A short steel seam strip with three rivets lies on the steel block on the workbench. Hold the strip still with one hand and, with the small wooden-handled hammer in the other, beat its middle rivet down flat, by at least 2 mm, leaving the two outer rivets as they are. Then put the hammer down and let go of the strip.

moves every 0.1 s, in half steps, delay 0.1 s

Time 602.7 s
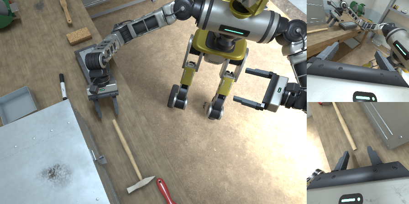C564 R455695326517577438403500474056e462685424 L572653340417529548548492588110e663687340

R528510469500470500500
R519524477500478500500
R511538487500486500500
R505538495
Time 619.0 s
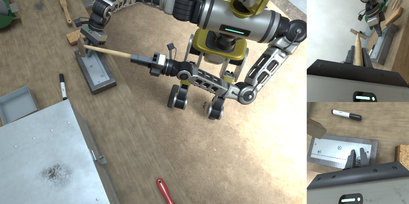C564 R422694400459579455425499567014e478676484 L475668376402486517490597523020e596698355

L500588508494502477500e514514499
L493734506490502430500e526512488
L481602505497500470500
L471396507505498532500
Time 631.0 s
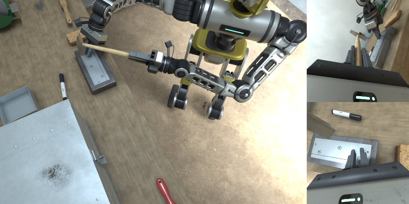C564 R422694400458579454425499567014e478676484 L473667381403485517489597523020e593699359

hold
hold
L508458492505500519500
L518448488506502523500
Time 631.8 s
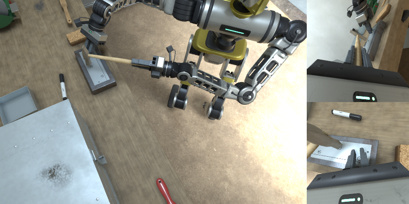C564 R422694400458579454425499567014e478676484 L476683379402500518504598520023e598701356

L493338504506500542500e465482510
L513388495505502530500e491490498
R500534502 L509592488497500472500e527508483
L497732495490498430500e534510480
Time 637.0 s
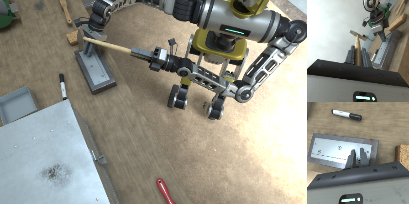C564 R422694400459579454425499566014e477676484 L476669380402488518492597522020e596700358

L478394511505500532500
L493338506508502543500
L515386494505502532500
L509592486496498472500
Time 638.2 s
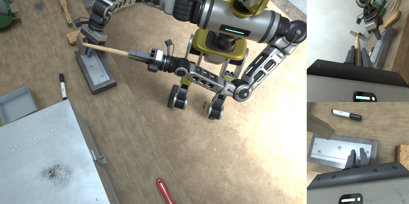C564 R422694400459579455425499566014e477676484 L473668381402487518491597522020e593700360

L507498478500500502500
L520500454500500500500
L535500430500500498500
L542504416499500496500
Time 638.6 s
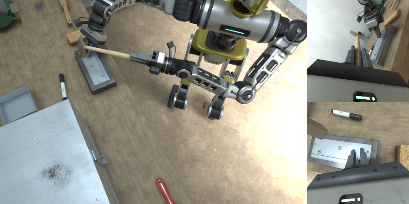C564 R422694400459579454425499566014e477676484 L476667376402489518493597522020e596697355

L544518409499500494500
L543534412499500494500
L539548415499498496500
L534558418501498496500
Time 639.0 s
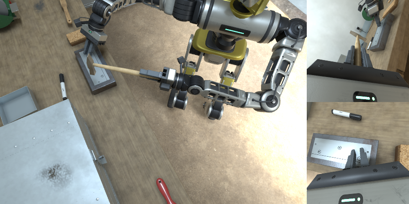C564 R422694400459579454425499566014e477676484 L486671358402494520499598521020e610681337

L529566423509500494500
L524564429517500494500e514454489
L512552448525500494500e500484498
L498536467534500494500e488496503
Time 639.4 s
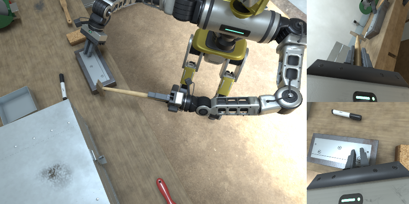C564 R422694400459579454425499566014e477676484 L494685341402499520504596527020e616666331

L491522480536500496500e482496504
L491516480536500498500e487494505
L491508480536500498500e489494505
L493506479536500496500e486496503
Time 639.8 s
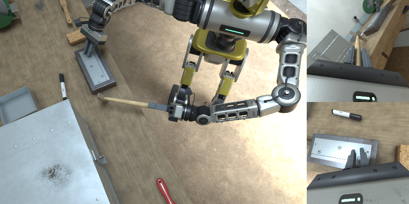C564 R422694400459579455425499566014e477676484 L494690335402499520510586551020e613663331

L493508479536500496500e489494505
L493508479538500495500e487494505
L491508480535500494500e485494506
L491510480535500494500e485500506
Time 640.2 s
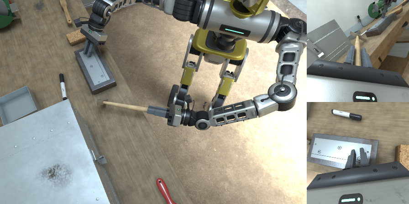C564 R422694400459579454425499566014e477676484 L493691331402498520513568572020e610661332

L493512479535500494500e487504505
L492514481535500492500e489500507
L492516481535498492500e485504506
L492516483535498492500e487506505
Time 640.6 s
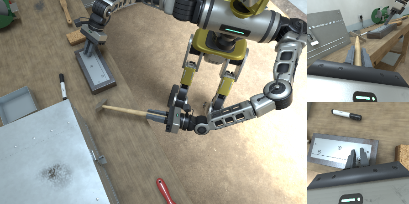C564 R422694400459579454425499566014e477676484 L492693327402498520517545588020e606661334

L494516483535500492500e487508505
L494518483535500492500
L492518485535500492500
L493518487535500492500e493516506
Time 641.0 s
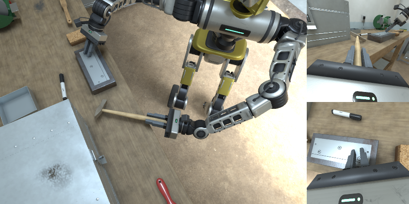C564 R422694400459579454425499566014e477676484 L491696323402498520519518596020e603662335

L493518487535500492500e493518506
L493518489535500490500e497516505
L494516491529500491500e495516503
L496516493523500494500e495510505
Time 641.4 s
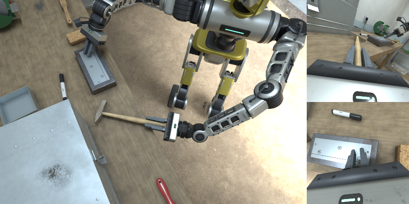C564 R422694400459579454425499566014e477676484 L491699321402499520520490598020e602666337

L496512493518500496500e497506505
L495508495511500495500e497502503
Le498500500
L496504499
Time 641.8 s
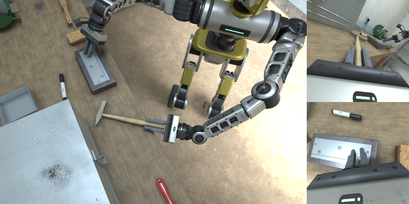C564 R422694400459579454425499566014e477676484 L490701320402499520520475595020e600668338

hold
hold
L496504499501500496516
hold
hold
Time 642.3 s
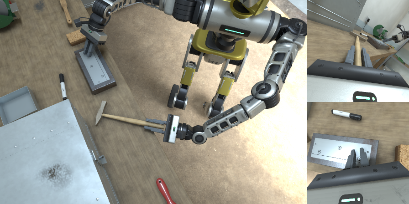C564 R422694400459579454425499566014e477676484 L490701320402500520519475595024e600667337

L496504499500500500500
hold
hold
R500520502 L497494497
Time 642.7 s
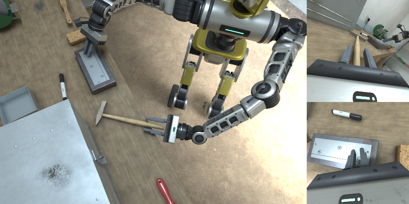C564 R422694400459579454425499566014e477676484 L490702320402500520519475595036e600668338

R500496502 L500478492
R504462507e487492487 L509458488
R511420514e486494485 L522440487
R519410520e487490487 L530440489
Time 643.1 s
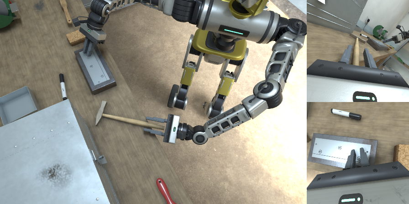C564 R422691400461581456425500567014e476675482 L491697318402501520519474595036e602664336

R519424520e487488489 L529450493
R516444517 L523464494
R511460512 L518474496
R506476509 L510484498
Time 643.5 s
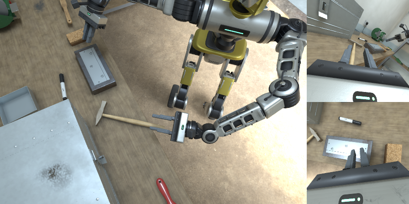C564 R426674405461581456425500567014e473673480 L497685316402501520519474595036e610654332

L504494499
hold
hold
hold
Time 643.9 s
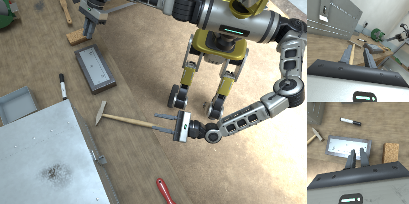C564 R427671406461581457425500567014e473672480 L498683316402500520519474595036e611652332

hold
hold
L502502501
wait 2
L500500500
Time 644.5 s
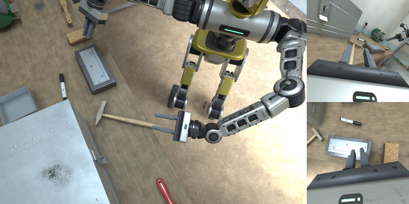C564 R427671406461581457425500567014e473672480 L499683316402500520519474595036e612652332

hold
hold
hold
hold
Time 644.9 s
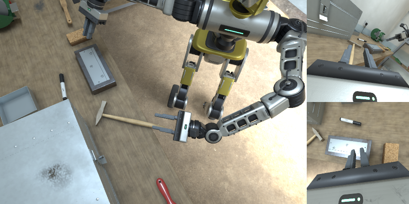C564 R427671406461581457425500567014e473672480 L499683316402500520519474595036e612652332

hold
hold
hold
hold
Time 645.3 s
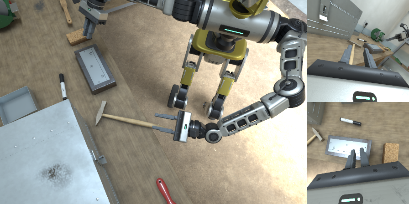C564 R427671406461581457425500567014e473672480 L499683316402500520519474595036e612652332

done
